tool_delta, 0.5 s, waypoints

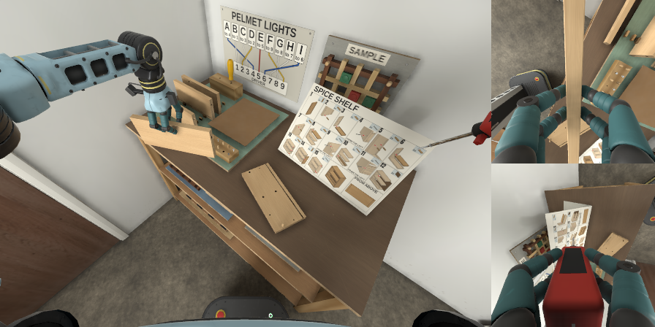R 400 179 220, 0 88 47, -64 36 -68, 30, tips 19 -22 130, 19 24 130, -19 26 130, -19 -25 130. L -231 413 464, 0 100 0, 26 0 97, 10, tips 19 14 129, 19 -12 130, -19 -12 130, -19 14 130. Base. Head 0 52. Camera 664, 0 79 61, 100 0 0

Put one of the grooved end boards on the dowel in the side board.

R504500498500500500485t499535482i503448459m502446453r502553450 L497499497500500500490t500466477i500548450m500548450r500451451 E499500
